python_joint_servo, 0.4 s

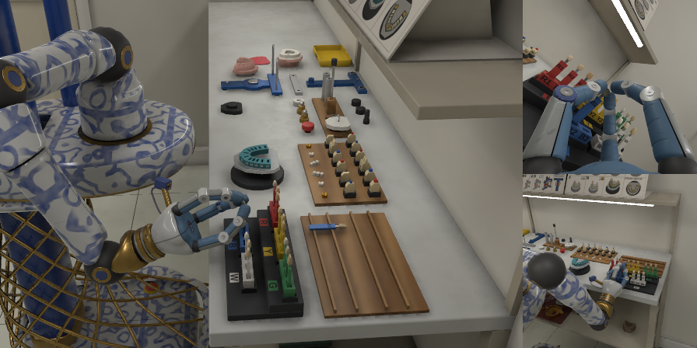R joints 112 75 29 108 79 89 -107, 313 -390 98, 89 -3 45, -19 -92 33, 8, tips 0 -13 146, 9 5 145, -11 6 147. Torso joints 455. Base. Camera 285 -1126 596, 8 85 -52, 100 -8 0
arm.servo_j([1.956, 1.310, 0.503, 1.879, 1.380, 1.561, -1.861])
arm.gripper.move(0.008)
arm.move_thumb(0.000, -0.013, 0.146)
arm.move_index(0.009, 0.005, 0.145)
arm.move_middle(-0.011, 0.006, 0.147)
torso.move(0.455)
base.move(0.000, 0.000, 0.000)

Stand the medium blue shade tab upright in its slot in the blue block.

arm.servo_j([1.953, 1.322, 0.499, 1.868, 1.376, 1.563, -1.863])
arm.gripper.move(0.005)
arm.move_thumb(0.000, -0.012, 0.145)
arm.move_index(0.008, 0.005, 0.145)
arm.move_middle(-0.010, 0.004, 0.146)
